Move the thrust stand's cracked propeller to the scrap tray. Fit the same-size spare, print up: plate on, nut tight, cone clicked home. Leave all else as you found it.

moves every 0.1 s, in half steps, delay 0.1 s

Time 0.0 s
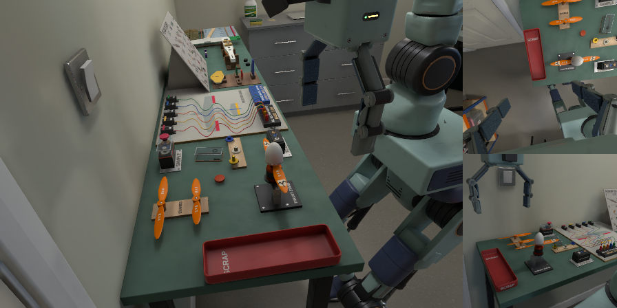C534 R531555343499600500478500597138e593471404

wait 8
Re493500505
hold
hold
Re491500509
hold
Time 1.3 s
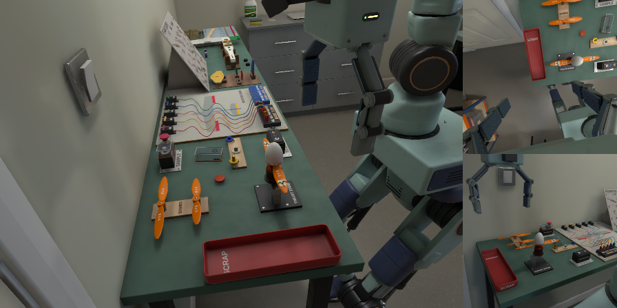C534 R531555343499600500478500598138e592471405

Re487502513
Re478502520
R498500504500502500460e478502522
R495500512500504500460e493500513
R490502525500510500460e501500512
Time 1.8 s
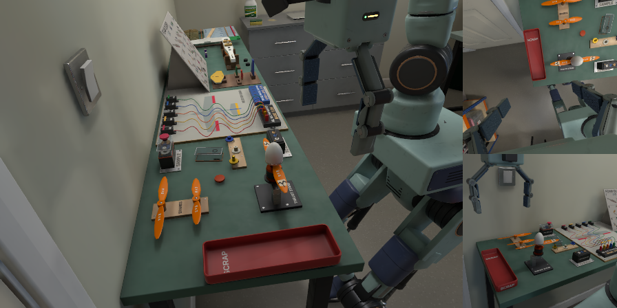C534 R531555343499600500478500598138e588471409

R480504546500518500460e495502530
R472504566500526498460
R464508581500532498460
R462516589500536500467
R462526591500538500500
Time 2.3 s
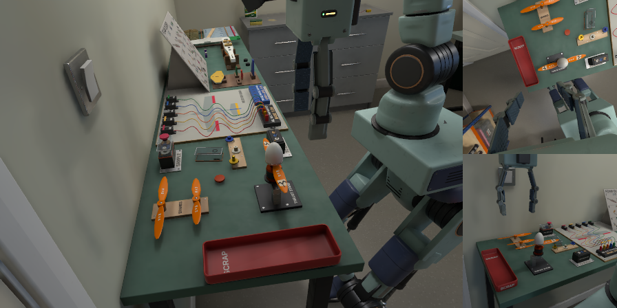C534 R524556357500600500497500600076e585472419

R464536585500540500500
R468548569502540500500
R478552548502536500500
R488546525502532500500
R495536512502526500500
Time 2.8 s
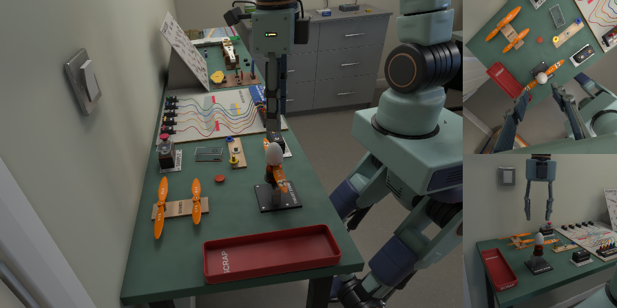C534 R516567377500600500533500594058e585473425

R498522504500518502500
R500512502500510502500
hold
hold
R498500498500500500500
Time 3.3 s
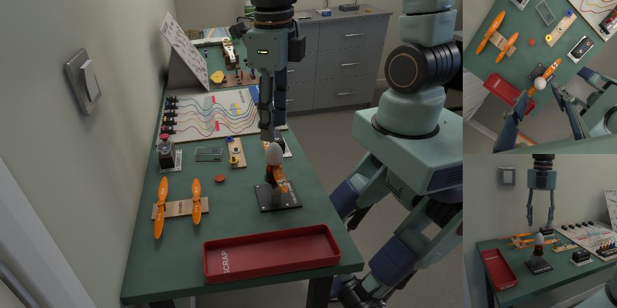C534 R515572379500600500547500588058e586472421

hold
R500500500
hold
hold
R500508500500500500496
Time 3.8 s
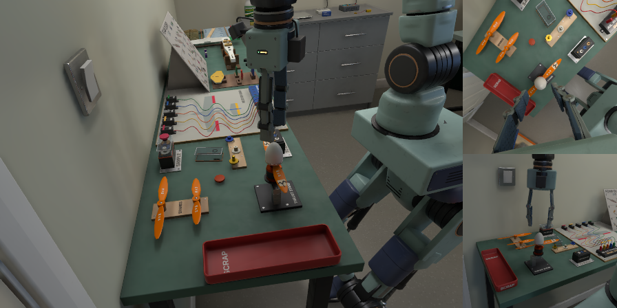C534 R515572379500600500547500588058e586472421

R502518500
R502532502
R502544502
R500548502
R500546502
